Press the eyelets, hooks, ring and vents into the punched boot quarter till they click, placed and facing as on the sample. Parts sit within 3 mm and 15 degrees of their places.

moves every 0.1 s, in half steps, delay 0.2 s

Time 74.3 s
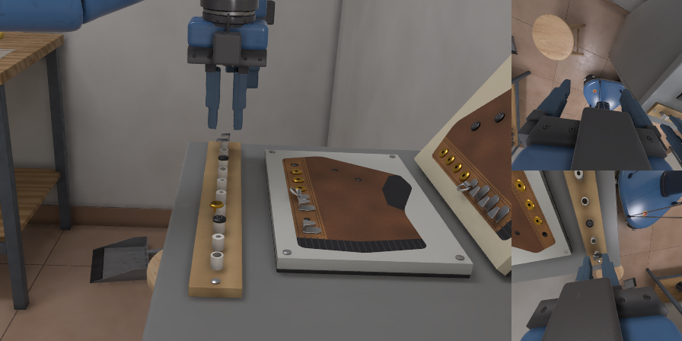C523 R492561430500600500400500498021e433515377 L495559482500600500525500403094e419513465

R500510500
R500520500
R500520500
R500514500
R500508500
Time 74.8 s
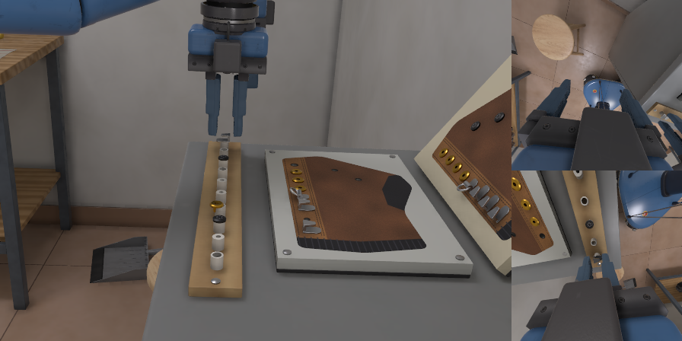C523 R492565430500600500400500498021e433515377 L495559482500600500525500403094e419513465

R500504500500500500479
hold
hold
hold
hold
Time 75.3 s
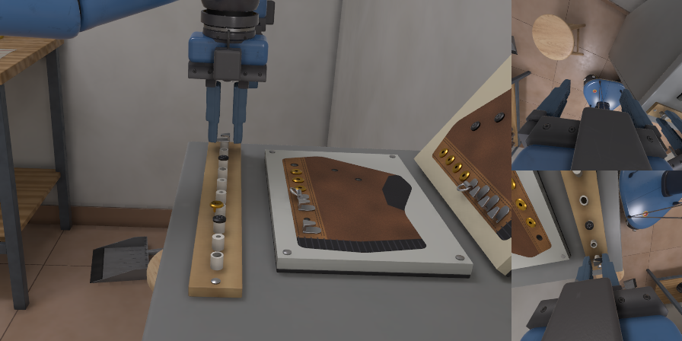C523 R492566430500600500400500498011e433515377 L495559482500600500525500403094e419513465

hold
R498496501
R498484501
R499472498500496500500
R503472491500480500500
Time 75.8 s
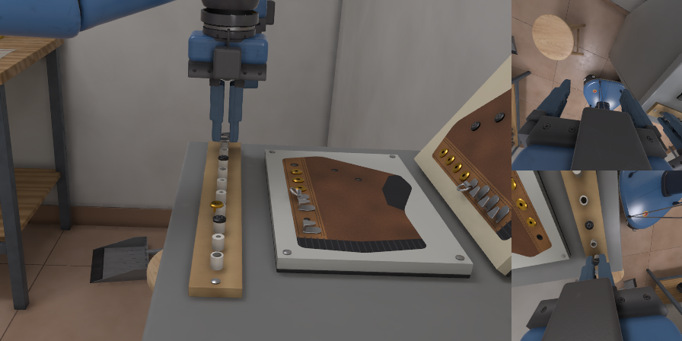C523 R492565430500600500400500498011e433515377 L495559482500600500525500403094e419513465

R508482480500460500500
R514492468500444500500
R523498454500434500500
R527500442500424500500
R531500435499414498500
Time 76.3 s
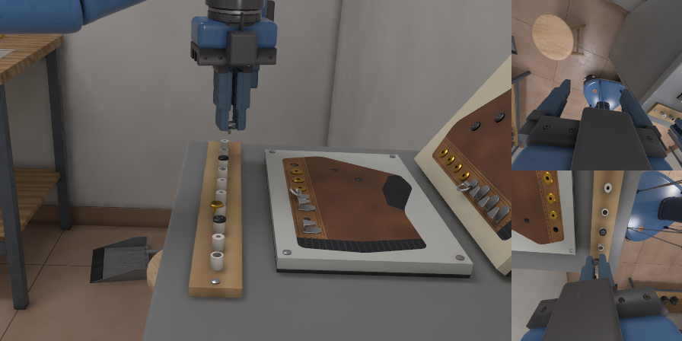C523 R495560423500600500409500459011e433516374 L495559482500600500525500403094e419513465

R531500430499406498500
R533500428498400501500
R533498430498398501500
R532498432499398498500
R531500435499396498500
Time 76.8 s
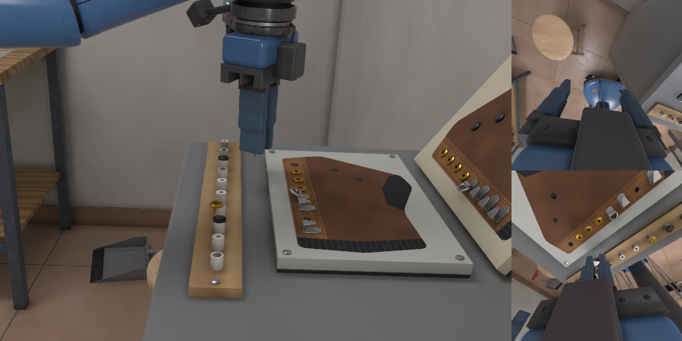C523 R504560404500600500475500403011e435517367 L495559482500600500525500403094e419513465

R528500438498394501500
R525500443498396501500
R523498450500398500500
R521498457499404498500
R517500463499408498500
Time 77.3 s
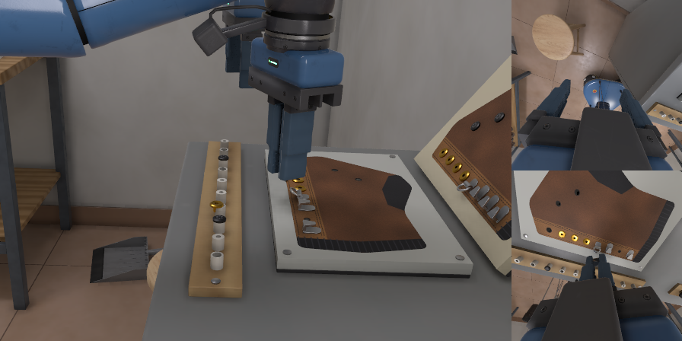C523 R511560388500600500566501425011e437517362 L495559482500600500525500403094e419513465

R514500472500416500500
R510498480500426500500
R506504485497438499500
R503510489497450499500
R502510493500470500500
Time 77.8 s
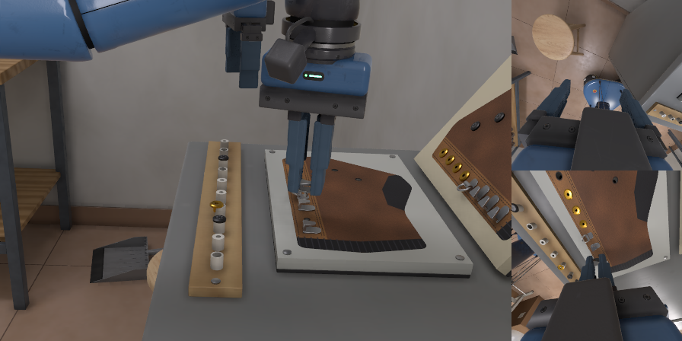C523 R514561380500600500599500489011e438517360 L495559482500600500525500403094e419513465

R501508497
hold
R500500500500500500500
hold
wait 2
R500508500
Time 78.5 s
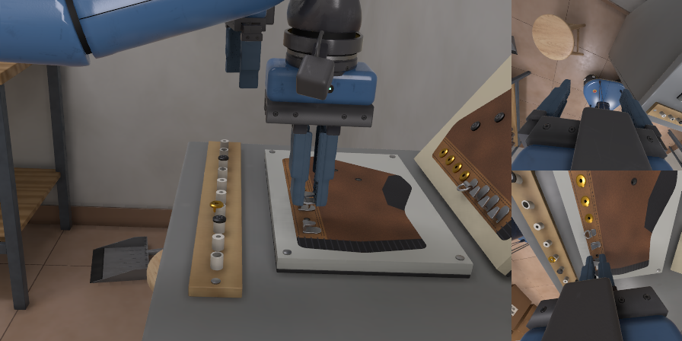C523 R515563379500600500600500503011e438517360 L495559482500600500525500403094e419513465

R498516501
R497516499
R500514500
R500512500
R500512500
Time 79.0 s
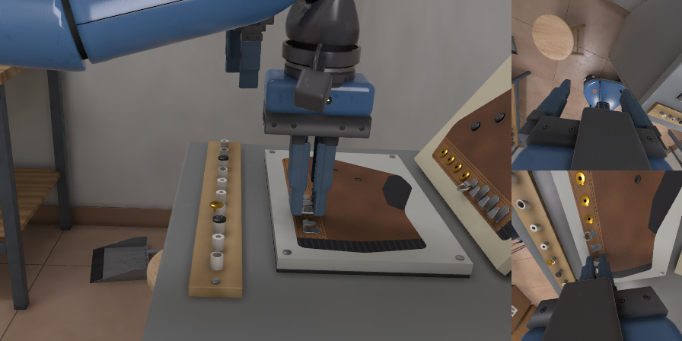C523 R515566379500600500600500502011e438517360 L495559482500600500525500403094e419513465

R500516500
R500522500
R497528499
R497532499
hold
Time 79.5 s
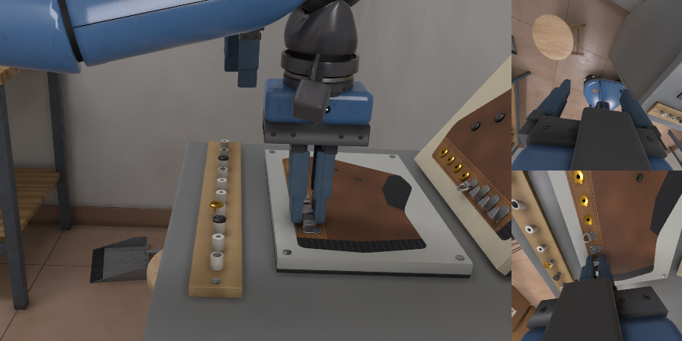C523 R515568379501600500600499502011e438517360 L495558482500600500525500403094e419513465

R500528500
R500516500
R500504500
R500498500
R498494501
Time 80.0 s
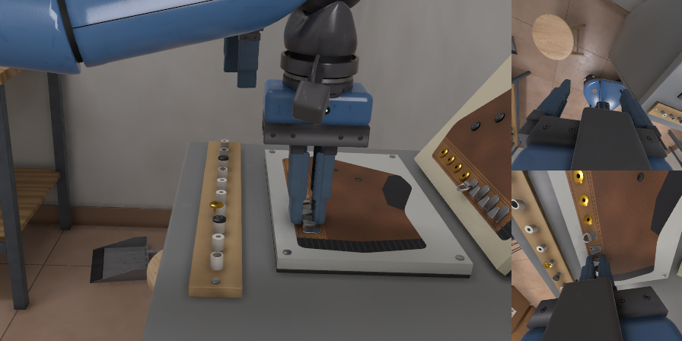C523 R515568379500600500600500503011e438517360 L495559482500600500525500403094e418514465

hold
hold
hold
hold
R500494500500500500510
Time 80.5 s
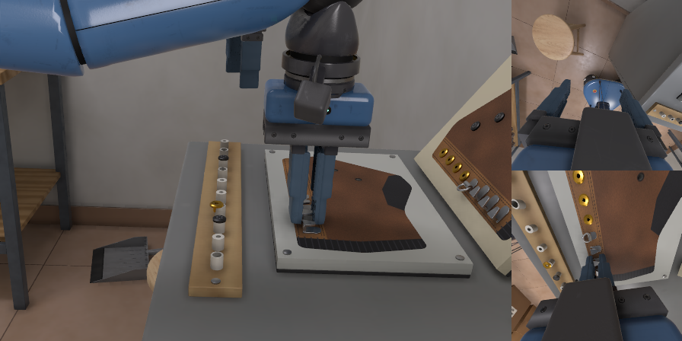C523 R515568379500600500600500503011e438517360 L496559482500600500525500403094e419513465

R500494500500500500507
hold
hold
R497498499
R498486501
R496474499500500500503
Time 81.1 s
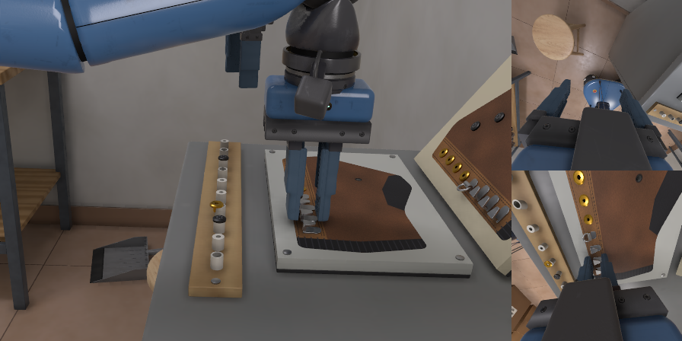C523 R515567379500600500600500503018e438517360 L495559482500600500525500403094e419513465

R479474494
R456482487
R430490479
R416496476
R423502479
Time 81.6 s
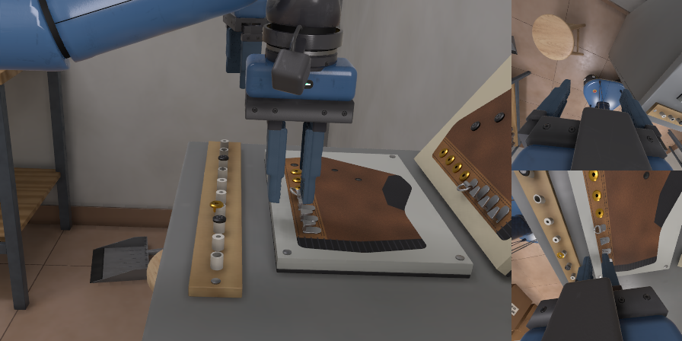C523 R506561377500600500600500503021e430520358 L496559482500600500525500403094e419513465

R444504485
R470502493
hold
hold
hold
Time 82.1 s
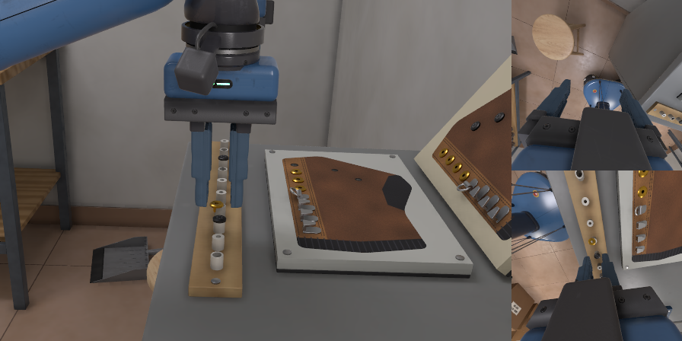C523 R493561374501600500600499503021e418523354 L495559482500600500525500403094e419513465

R499500498
hold
hold
hold
R501512502
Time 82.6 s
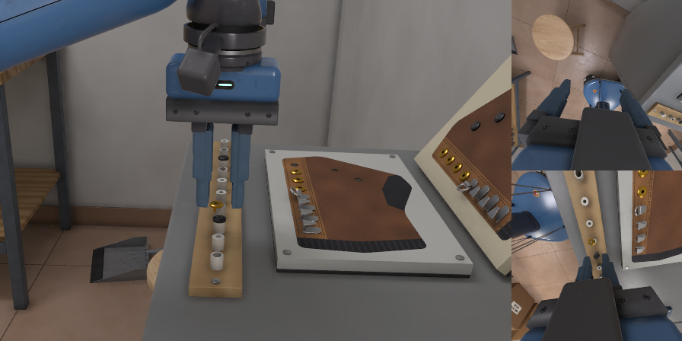C523 R493562374500600500600500503021e419523355 L495559482500600500525500403094e419513465

R501522502
R500520500
R500514500
R498508501
R498504501502500499479
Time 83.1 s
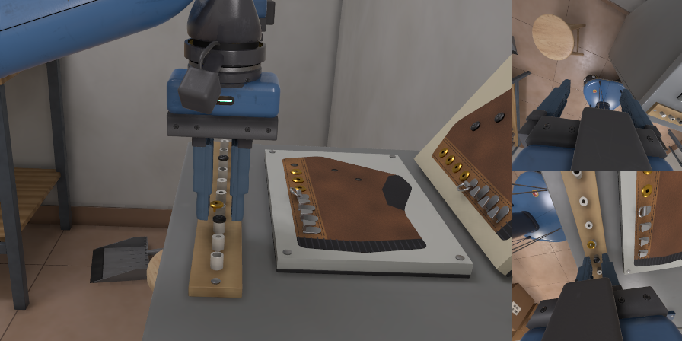C523 R494566374500600500600500503021e418523354 L495559482500600500525500403094e419513465

hold
hold
hold
hold
hold
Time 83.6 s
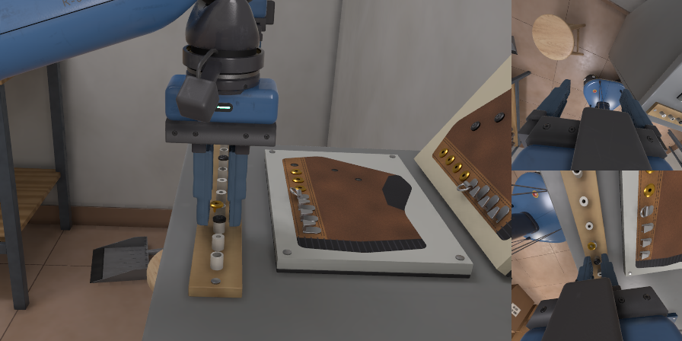C523 R493566374500600500600500503011e417523354 L495559482500600500525500403094e419513465

R500496500
R500484500
R503470501
R515472512
R530482528
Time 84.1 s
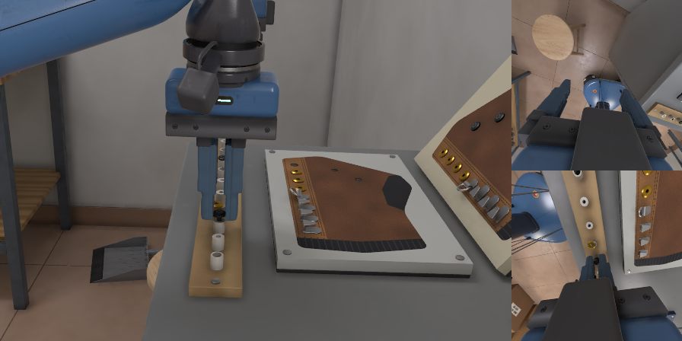C523 R494563374500600501600500503011e418523354 L495559482500600500525500403094e419513465

R553490545
R571496561
R583500571
R586500574
R580498570
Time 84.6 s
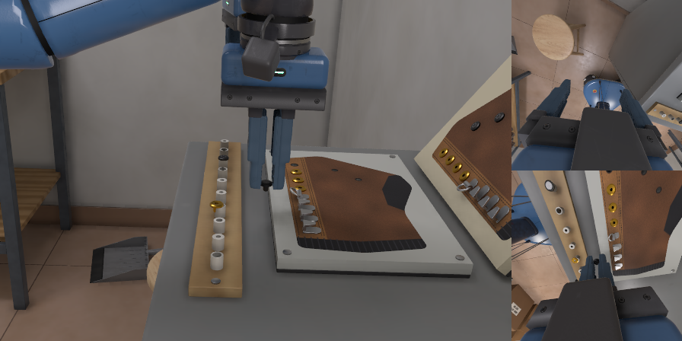C523 R509561387500600500600500503011e435518362 L495559482500600500525500403094e419513465

R572498564
R563498555
R551498546
R538506532
R526512521
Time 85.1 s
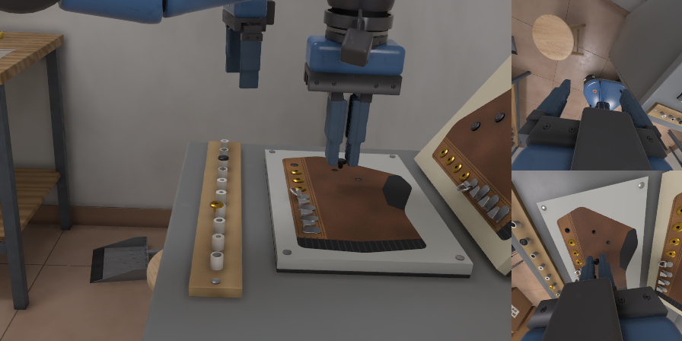C523 R528561403500600500600500503011e455505372 L495559482500600500525500403094e419513465

R515510512
R506506504
hold
hold
R498500501
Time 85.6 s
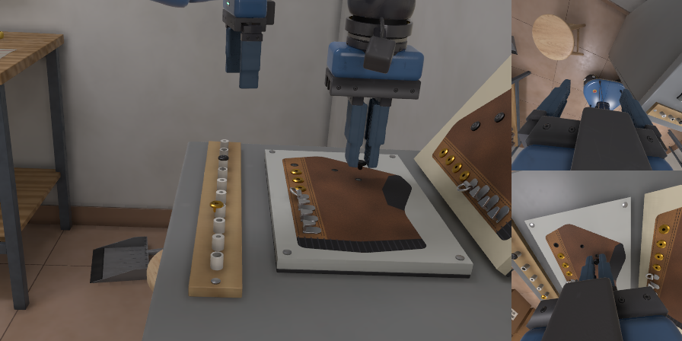C523 R532563406500600500600500503011e459501374 L495559482500600500525500403094e419513465

hold
R500500500
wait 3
R500508500
R500516500
R500516500
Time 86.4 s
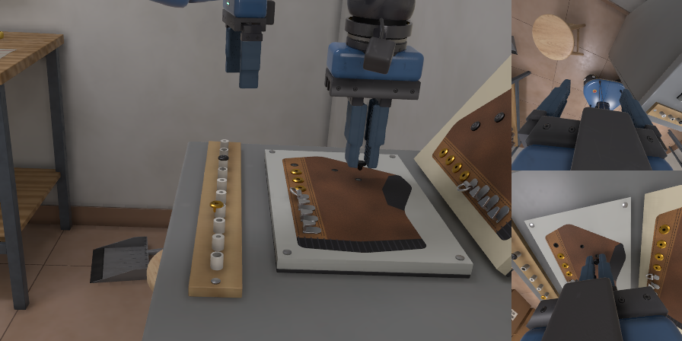C523 R532564406500600500600500503011e459501375 L495559482500600500525500403094e419513465

R500512500
R498510501
R498508501500500500510
R499506498498500501506
hold
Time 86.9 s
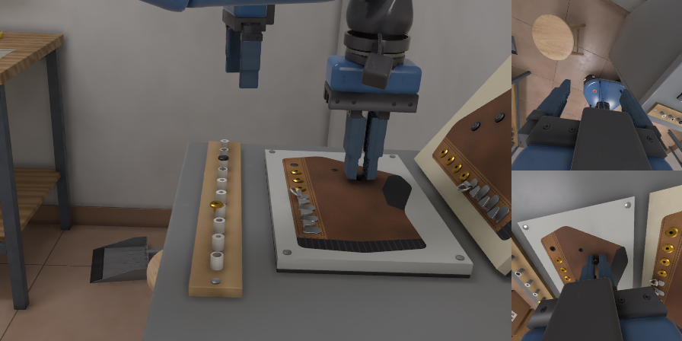C523 R532567407500600500600500503011e459501375 L495559482500600500525500403094e419513465

hold
hold
hold
R498498501
R498494501
R496490501
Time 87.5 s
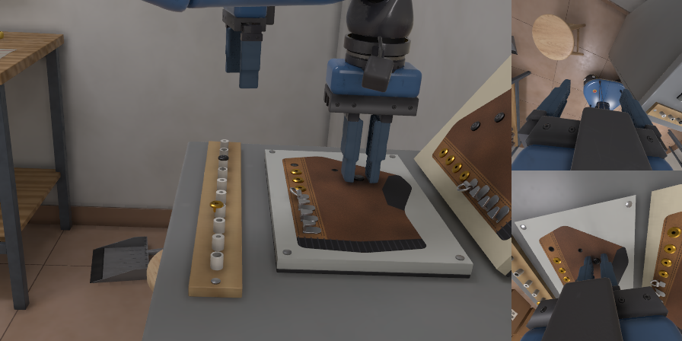C523 R532567406500600500600500503017e459501375 L495559482500600500525500403094e419513465

R487492498
R478498499
R483502499
R493506498
R499512498
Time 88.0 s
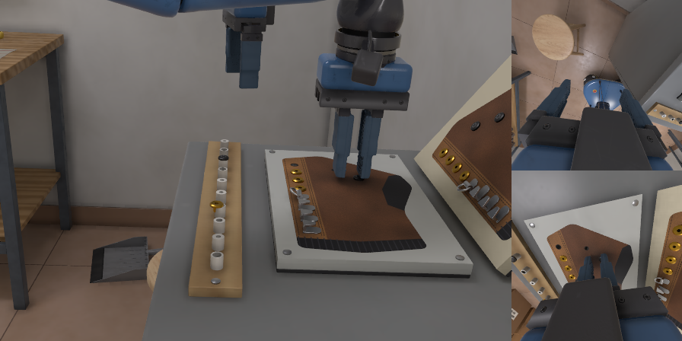C523 R529566406500600500600500503017e456504374 L495559482500600500525500403094e419513465

R500518500
R500524500
R500532500
hold
hold
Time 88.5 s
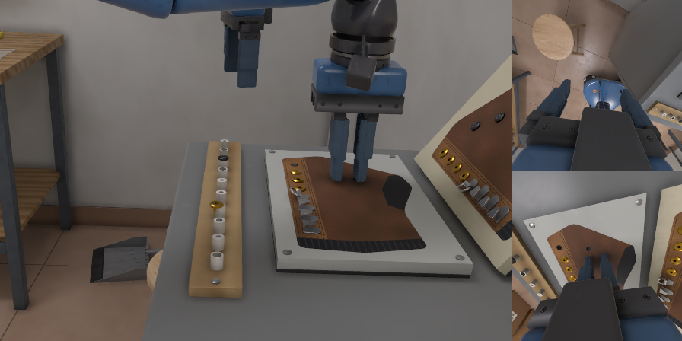C523 R529567406501600500600499502016e456503374 L494558482500600500525500403094e419513465

hold
hold
R500514500
R500500500
R500494500
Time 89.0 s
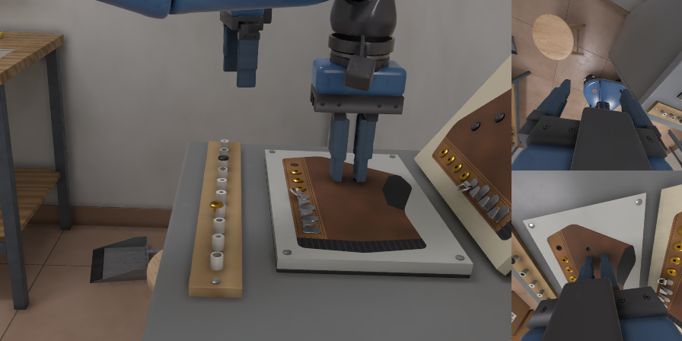C523 R529567406501600500600499502017e456504374 L495558482500600500525500403094e418513465

R503490501
R511492501
R519494500
R515502499
R506510500
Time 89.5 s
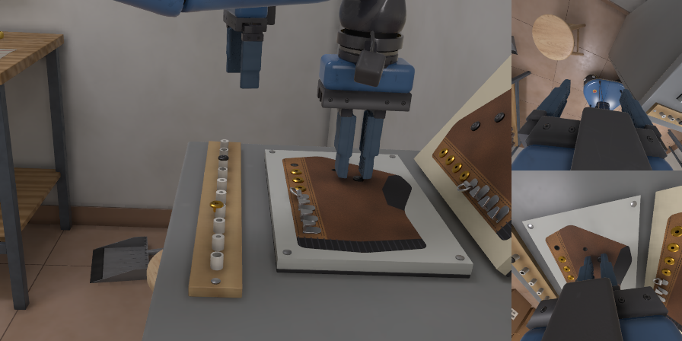C523 R531566406500600500600500503017e459502375 L495558482500600500525500403094e419513465

R502512499
hold
hold
R498500501502498499483
hold
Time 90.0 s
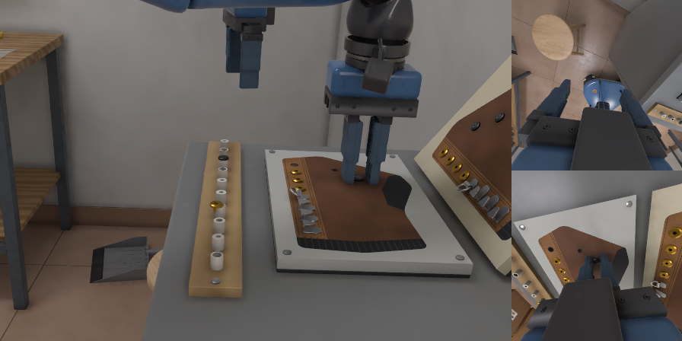C523 R533568406500600500600500503017e459501375 L496559482500600500525500403094e419513465

R500500500500500500500
R500500500
hold
hold
R500498500
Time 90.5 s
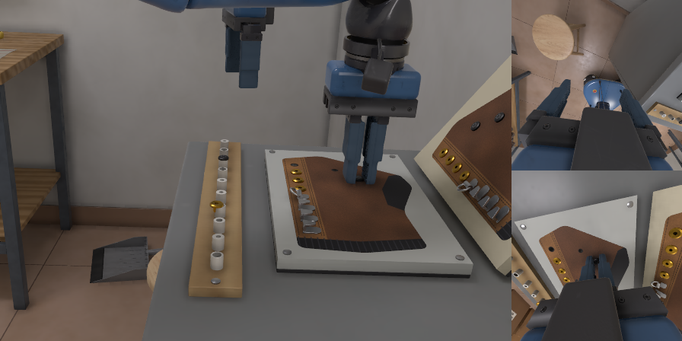C523 R532568406500600500600500503011e459501375 L495559482500600500525500403094e419513465

hold
R500494500
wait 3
R500494500499500498510
R500494500500500500506
hold
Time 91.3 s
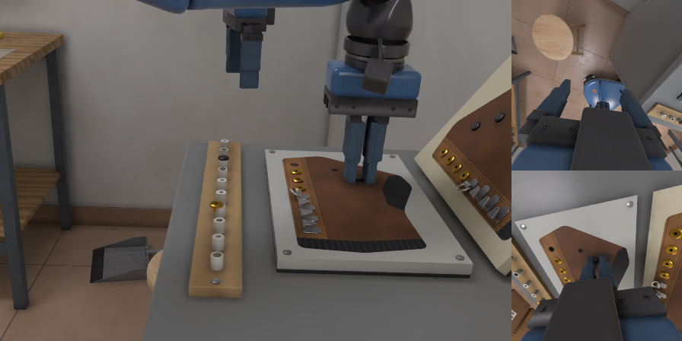C523 R532568406500600500600500503011e459501375 L496559482500600500525500403094e419513465

hold
hold
hold
hold
hold
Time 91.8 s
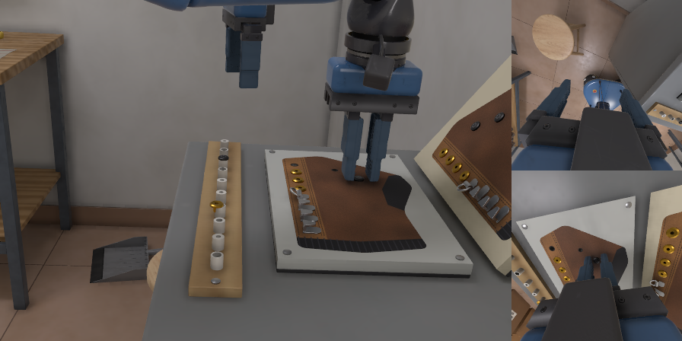C523 R532567406500600500600500503017e460501375 L495559482500600500525500403094e419513465

R500492500
R498476501
R490470501499500498504
R473474503
R452484508
R428492512
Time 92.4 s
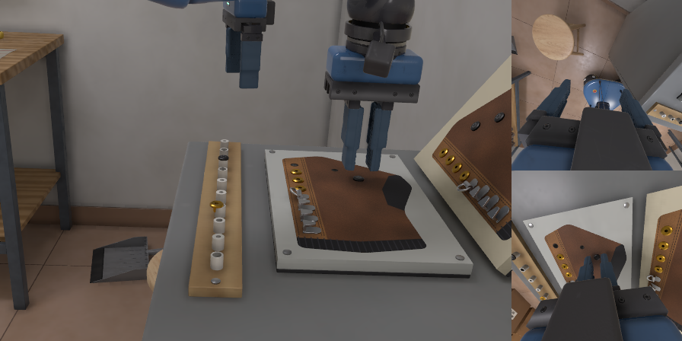C523 R531563407500600500600500503017e456503374 L495559482500600500525500403094e419513465

R410498515
R398500517501500502500
R396502518
R402502516
R420502512
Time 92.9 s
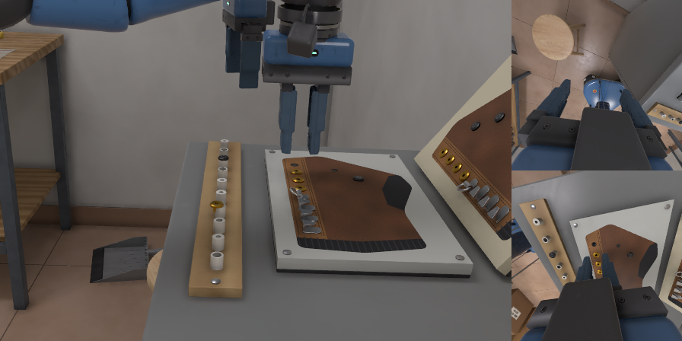C523 R509561411500600500600500503021e438515371 L495559482500600500525500403094e419513465

R442504509
R466502507
hold
R498500501
hold
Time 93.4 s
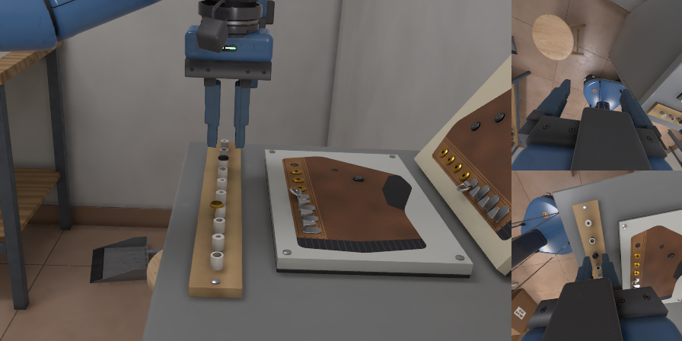C523 R492561414500600500600500503021e428519368 L495559482500600500525500403094e419513465

hold
hold
R500510500
R500522500
R500520500
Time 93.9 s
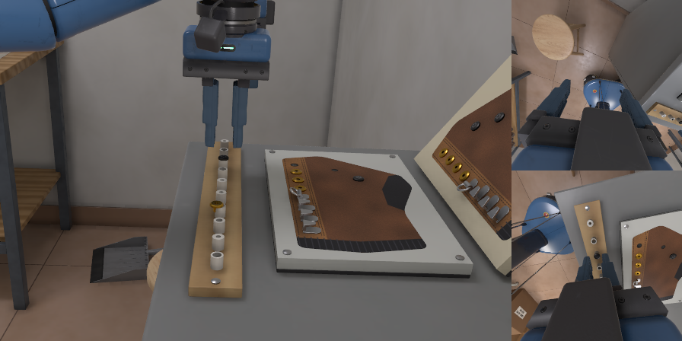C523 R492562414500600500600500503021e428519368 L495559482500600500525500403094e419513465

R500514500
R500508500
hold
R500500500
R500500500500500500479
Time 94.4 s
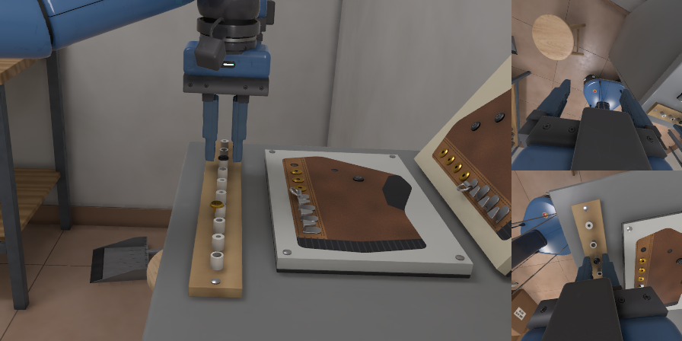C523 R492566414500600500600500503021e428519368 L495559482500600500525500403094e419513465

hold
hold
hold
R500496500
R500484500
R503472501
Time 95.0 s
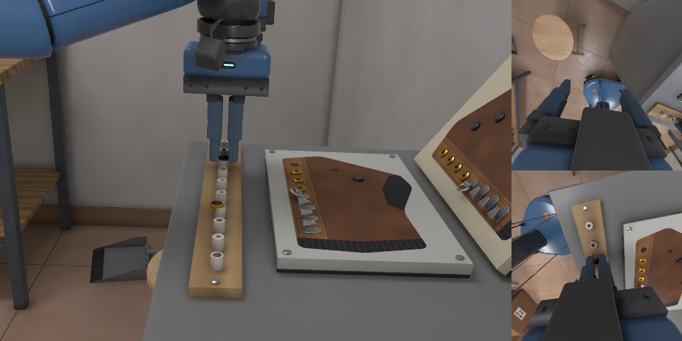C523 R492566414500600500600500503011e428519368 L495559482500600500525500403094e419513465

R523472501
R548480499
R575490498
R596498497
R601500498
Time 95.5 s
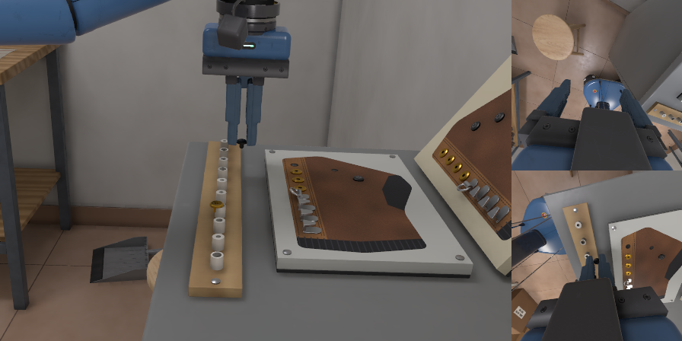C523 R502560414499600500600501503011e436515371 L495559482500600500525500403094e419513465

R592500499
R571504497
R550510498
R529510499
R513506500
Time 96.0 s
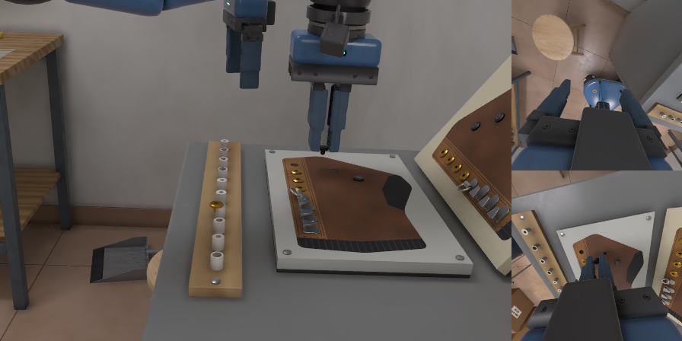C523 R524562413499600500600501503011e454505376 L496559482500600500525500403094e419513465

R504504501
hold
hold
hold
hold
R498508501
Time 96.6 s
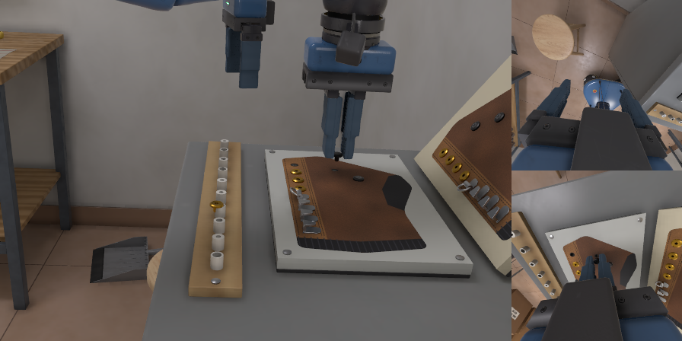C523 R526563413500600500600500503011e455504377 L495559482500600500525500403094e419513465

R497516499
R497516499
R500512500
R500510500
R500508500499500498510
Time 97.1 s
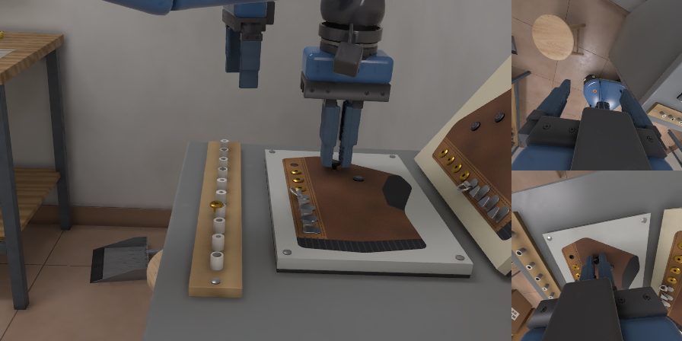C523 R526566413500600500600500503011e455504377 L495559482500600500525500403094e419513465

R500504500499500498506
hold
hold
hold
hold
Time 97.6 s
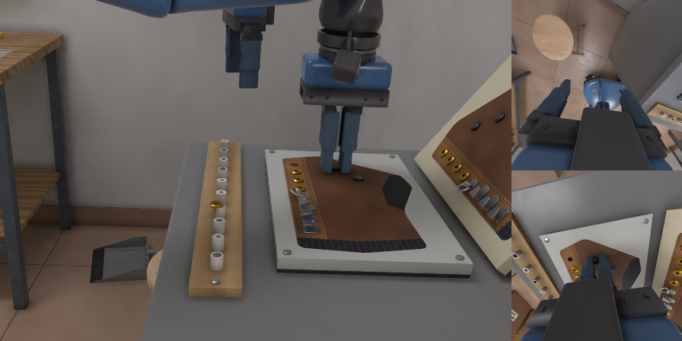C523 R526567413500600500600500503017e455504377 L495559482500600500525500403094e419513465

hold
R500494500
R497490499
R485492499
R477498499
R483504499
R494506500
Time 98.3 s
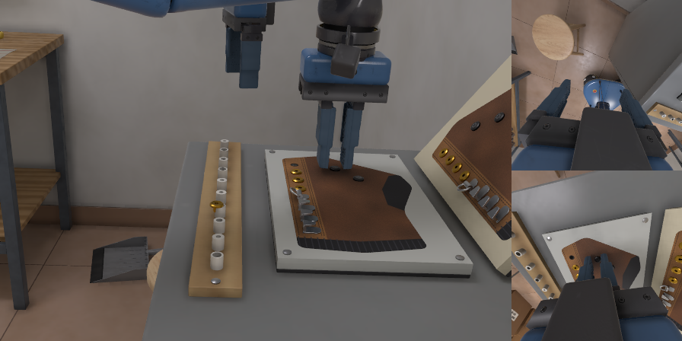C523 R524566413500600500600500503017e452506376 L495559482500600500525500403094e419513465

R498512501
R500518500
R499524498
R499532498
R499532498
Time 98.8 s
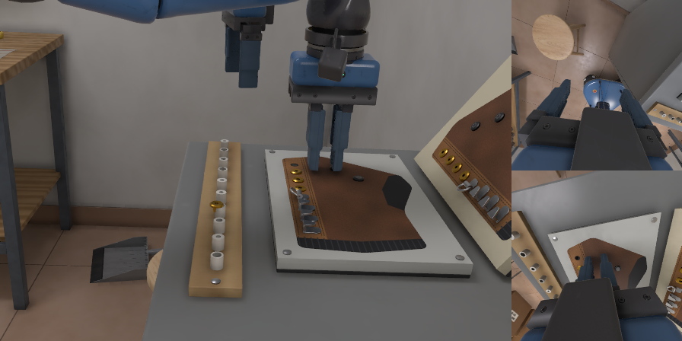C523 R523567413501600500600499503016e452506376 L495558482500600500525500403094e419513465

R499530498499500504500
hold
hold
hold
R499514498
